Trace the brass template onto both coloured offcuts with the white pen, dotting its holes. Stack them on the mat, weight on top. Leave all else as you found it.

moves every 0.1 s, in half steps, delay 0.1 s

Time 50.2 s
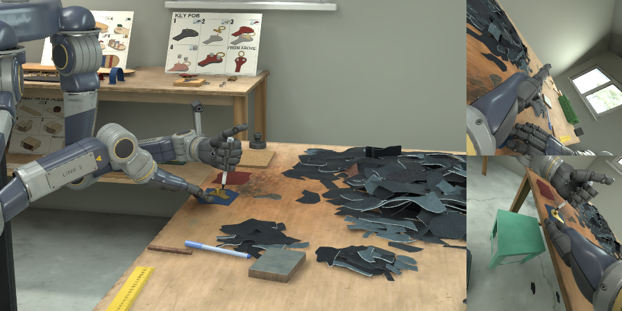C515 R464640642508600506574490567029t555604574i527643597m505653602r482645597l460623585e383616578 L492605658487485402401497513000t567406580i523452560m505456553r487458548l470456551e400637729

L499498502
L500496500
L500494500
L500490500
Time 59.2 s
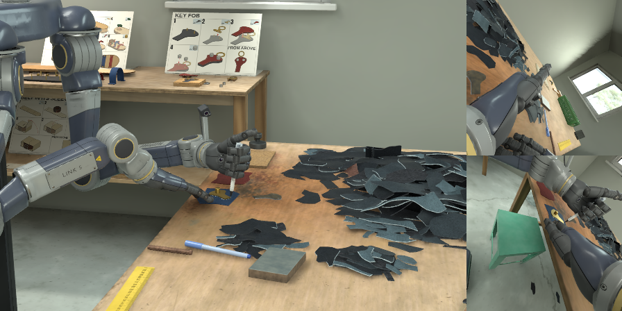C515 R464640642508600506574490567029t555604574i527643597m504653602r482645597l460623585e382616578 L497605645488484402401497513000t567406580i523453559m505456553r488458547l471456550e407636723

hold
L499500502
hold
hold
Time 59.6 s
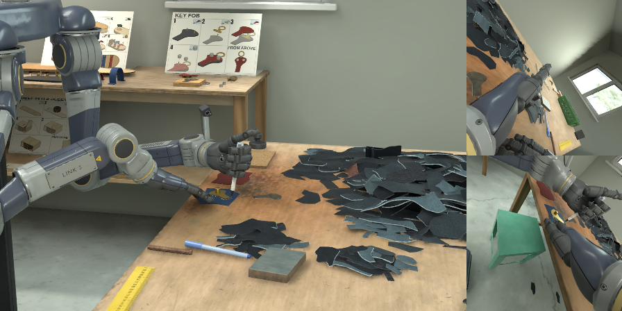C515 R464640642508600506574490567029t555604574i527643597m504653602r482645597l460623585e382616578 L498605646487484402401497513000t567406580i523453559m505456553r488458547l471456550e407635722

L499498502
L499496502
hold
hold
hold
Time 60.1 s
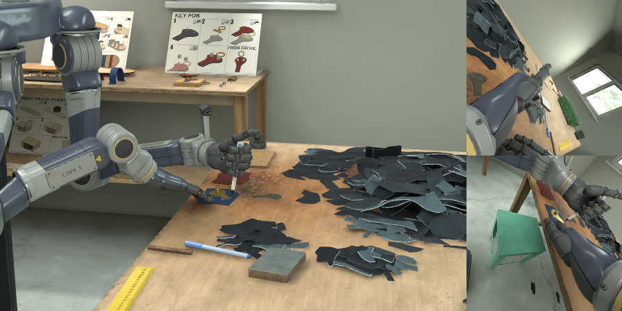C515 R464640642508600506574490567029t555604574i527643597m504653602r482645597l460623585e382616578 L498605646487484402401497513000t567406580i523453559m505456553r488458547l471456550e407635722

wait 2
L498500499
L499500497
hold
L500502500
Rm500485514 L499502502
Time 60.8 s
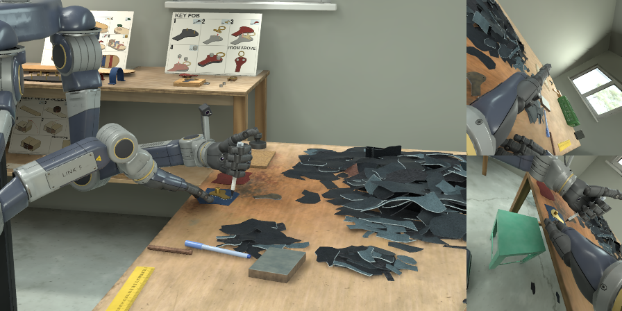C515 R464640642508600506574490567029t555604574i527643597m504653602r482645597l460623585e382616578 L498605646487484402401497513000t567406580i523453559m505456553r488458547l471456550e407635722

L499500504
L498500506
L498500508
L498500508
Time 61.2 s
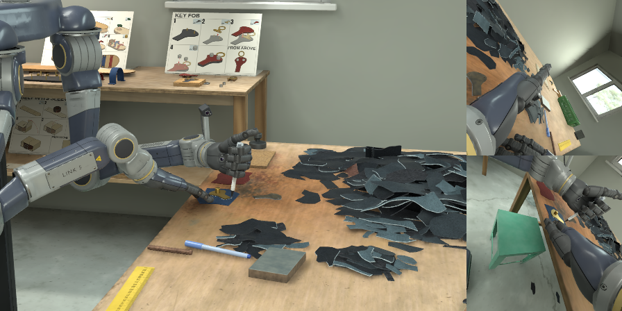C515 R464640642508600506574490567029t555604574i527643597m504653602r482645597l460623585e382616578 L498605646487484402401497513000t567406580i523453559m505456553r488458547l471456550e407636722

L496500507
L495500509
L493500508
L495500509
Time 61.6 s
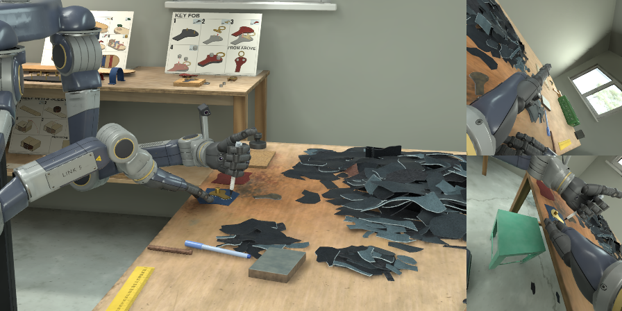C515 R464640642508600506574490567029t555604574i527643597m504653602r482645597l460623585e382616578 L497605647487484402401497513000t567406580i523453559m505456553r488458547l471456550e406636723

L495500509
L494500511
L494500511
L494498511
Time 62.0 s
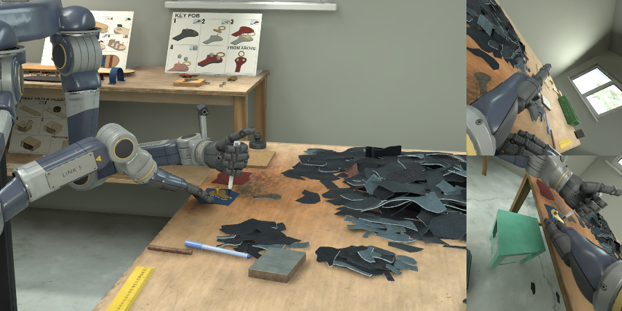C515 R464640642508600506574490567029t555604574i527643597m504653602r482645597l460623585e382616578 L496605649487484402401497513000t567406580i523453559m505456553r488458547l471456550e404636725

Rm501486513 L495500509
L495500509
L496500507
L498500508
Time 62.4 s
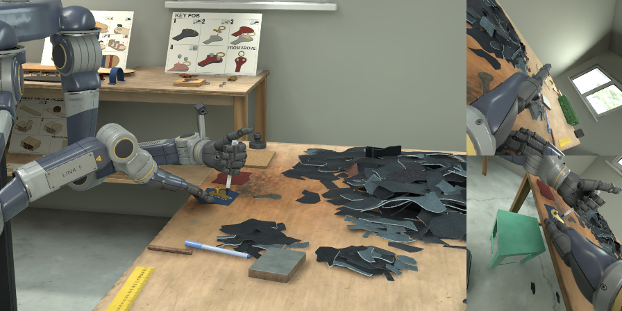C515 R464640642508600506574490567029t555604574i527643597m504653602r482645597l460623585e382616578 L495605651487484402401497513000t567406580i523453559m505456553r488458547l471456550e404636726

L499500508
L499500508
L499500510
L499500510
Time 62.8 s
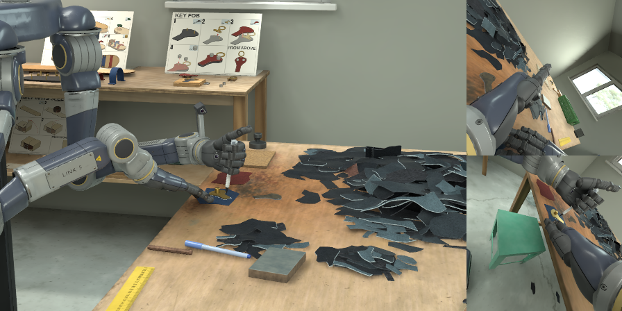C515 R464640642508600506574490567029t555604574i527643597m505653602r482645597l460623585e382616578 L494605652487484402401497513000t567406580i523453559m505456553r488458547l471456550e403636726

L501500511
L501498509l500500499
L501500509m500498499
L501500509
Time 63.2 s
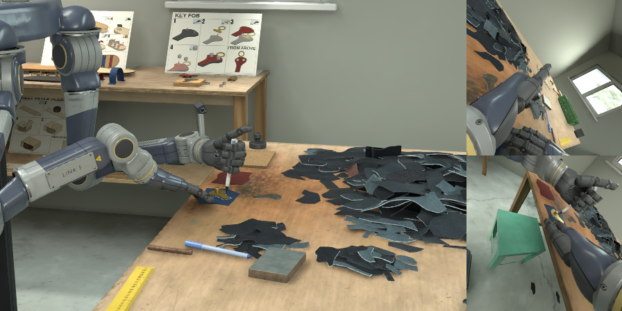C515 R464640642508600506574490567029t555604574i527643597m505653602r482645597l460623585e382616578 L495605654488484402401497513000t567406580i523453559m505456553r488458547l471456550e403636727

L501500511
L501500511i500499498
Rm500485514 L501500511
L499500510
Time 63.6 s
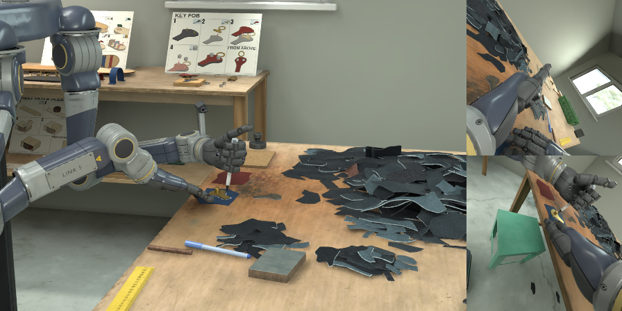C515 R464640642508600506574490567029t555604574i527643597m505653602r482645597l460623585e382616578 L495605656488484402401497513000t567406580i523453559m505456552r488458547l471456550e403636727

L499500510
L499498510i500499500m500499500r500499502l500500501
L497500510i500499498r500499500l500500499
L495500509m500498500r500498499
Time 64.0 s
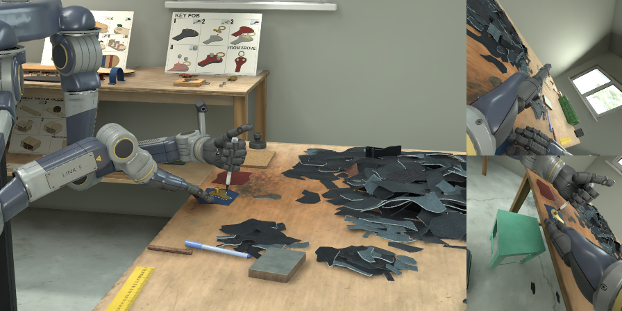C515 R464640642508600506574490567029t555604574i527643597m504653602r482645597l460623585e382616578 L495605658488484402401497513000t567406580i523453559m505456552r488458547l471456550e402636727

L495500509i500499500m500499500r500499501l500500501
L496500507i500499500r500499501l500500501
L496500507i500499497m500498499r500499498l499499499
L494500504
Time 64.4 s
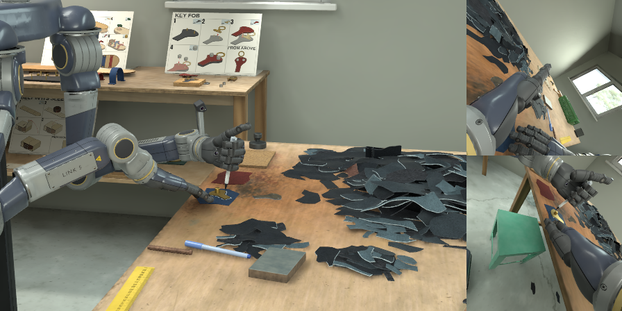C515 R464640642508600506574490567029t555604574i527643597m504653602r482645597l460623585e382616578 L494605660488484402401497513000t567406580i523452560m505456553r488458548l471457550e401636728

hold
L497500501
hold
L499498502
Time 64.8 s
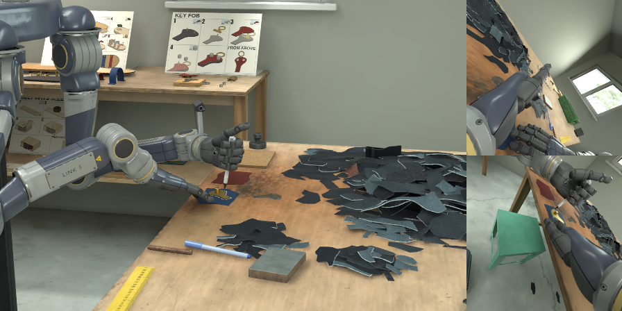C515 R464640642508600506574490567029t555604574i527643597m504653602r482645597l460623585e382616578 L493605660487484402401497513000t567406580i523453559m505456553r488458546l470457549e401636729

L499496502
L499496502i500499498
hold
hold
hold
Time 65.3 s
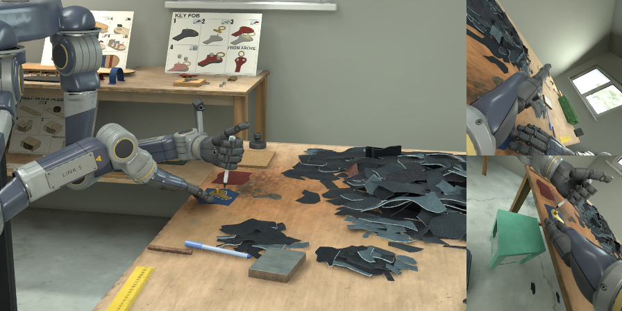C515 R464640642508600506574490567029t555604574i527643597m504653602r482645597l460623585e382616578 L493605660487484402401497513000t567406580i523453559m505456553r488458546l470457549e401636729

hold
L500498500
L500500500
L500502500
Rm500486514
L497502501
L495500503
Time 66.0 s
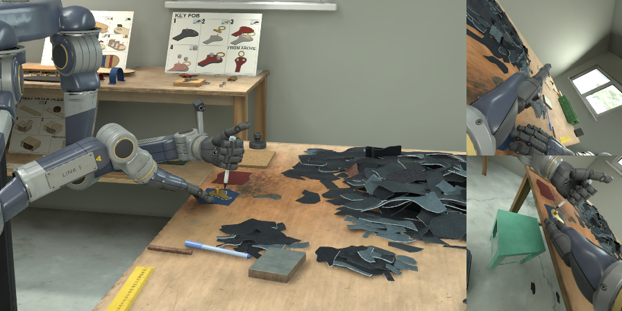C515 R464640642508600506574490567029t555604574i527643597m504653602r482645597l460623585e382616578 L494605660487484402401497513000t567406580i523453559m505456553r488458546l470457549e401636729

L495500503
L493500502
Rm500485513 L493500502
L491500501
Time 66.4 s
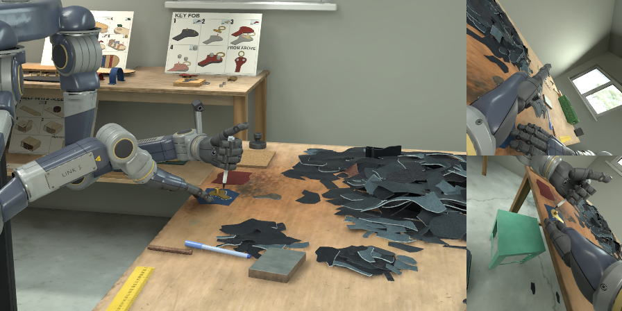C515 R464640642508599506574490567029t555604574i527643597m504653602r482645597l460623585e382616578 L493605661488484402401497513000t567406580i523453559m505456553r488458546l470457549e400636729

L491500501
L490500499
L490500497
L490500497i500499499m500499500r500499502l500500501
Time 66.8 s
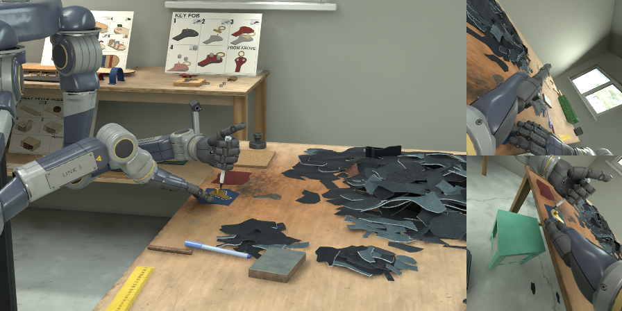C515 R464640643508600506574490567029t555604574i527643597m504653602r482645597l460623585e382616578 L491605660487484402401497513000t567406580i523453559m505456553r488458546l470457549e398636731

Rm501486513 L490500499i500499500
L489500496
L490500497m500499501
L490500497i500500497m500498499r500498497l500499498
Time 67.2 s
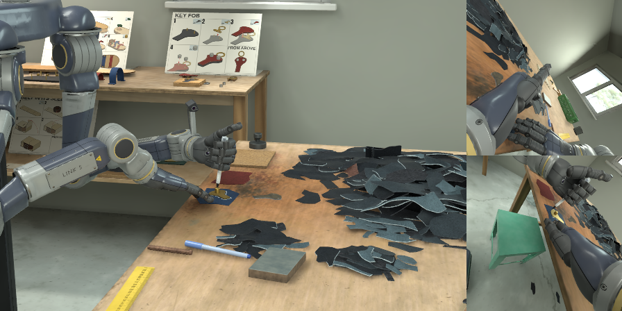C515 R464640642508600506574490567029t555604574i527643597m504653602r482645597l460623585e382616578 L489605660487484402401497513000t567406580i523452560m505456553r488458548l470457550e397636732

L490498497
L491498495
L491500495
L491500495
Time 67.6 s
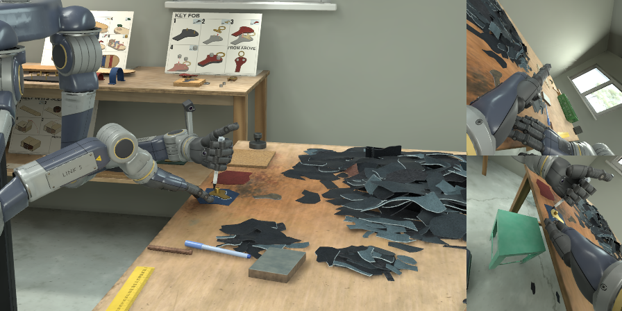C515 R464640642508600506574490567029t555604574i527643597m504653602r482645597l460623585e382616578 L487605659487484402401497513000t567406580i523453559m505456553r488458546l470457549e396636734

L492500493
L492500493
L494500492
L494500492
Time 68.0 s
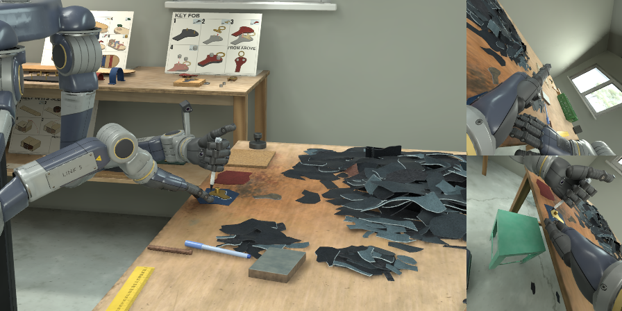C515 R464640642508600506574490567029t555604574i527643597m504653602r482645597l460623585e382616578 L485605657488484402401497513000t567406580i523453559m505456553r488458546l470457548e395636735

L494500492i500499500m500499500r500499502l500500501
L494500492i500499498r499499501l500499500
L495498490m500498500r499498499l500499499
L497498491i500499500m500499501r500499501l500500501
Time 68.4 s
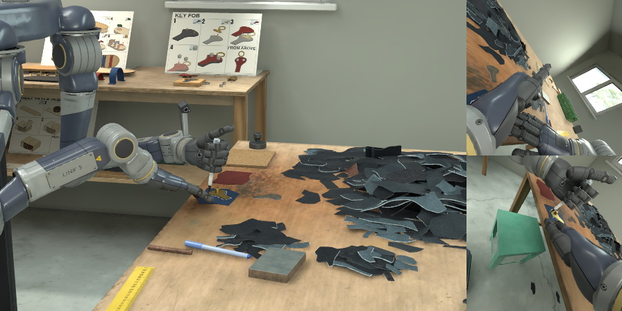C515 R464640642508600506574490567029t555604574i527643597m504653602r482645597l460623585e382616578 L484605655487485402401497513000t567406580i523453560m505456553r488458548l471457549e395636735

Rm500487513 L499498491i500499498m500499499r500499499l500499500
L499500491i500499497m500498499r500498498l500499499
L499500491
Rm500486514 L500500494
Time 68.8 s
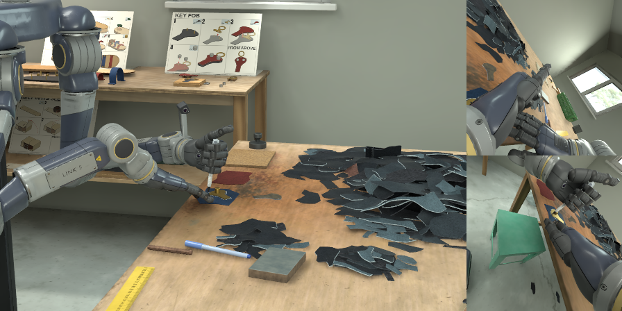C515 R464640642508600506574490567029t555604574i527643597m504654602r482645597l460623585e382616578 L484605653487484402401497513000t567406580i523453559m505456553r488458547l471457549e396636735

L502500494
L502500494
L501500496
Rm500486513 L501500498
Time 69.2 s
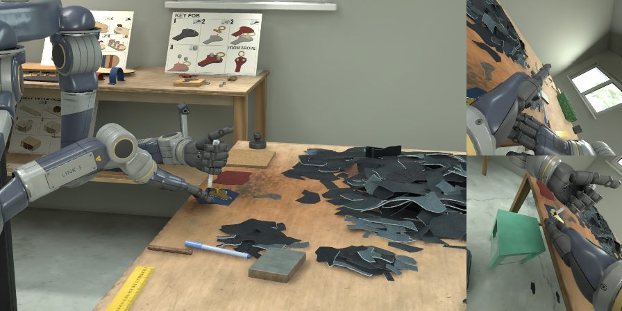C515 R464640642508600506574490567029t555604574i527643597m504654602r482645597l460623585e382616578 L484605651487484402401497513000t567406580i523453559m505456553r488458546l471457548e396636734

hold
L500498500
hold
L500496500i500499500m500499500r500499502l500500501
L499496502i500499498r500499501l500499500
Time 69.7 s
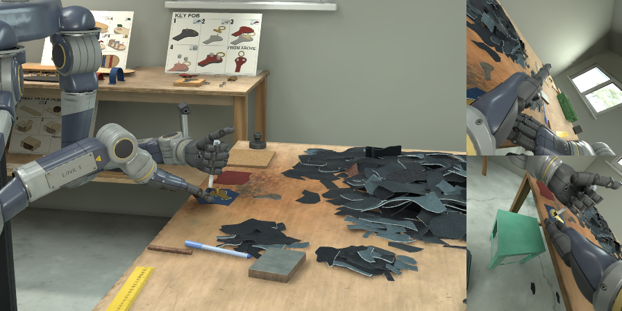C515 R464640642508599506574490567029t555604574i527643597m504653602r482645597l460623585e382616578 L485605651488485402401497513000t567406580i523453559m505456553r488458547l471457548e397636734

L499496502m500498499r500498499l500499499
Rm500486512
hold
hold
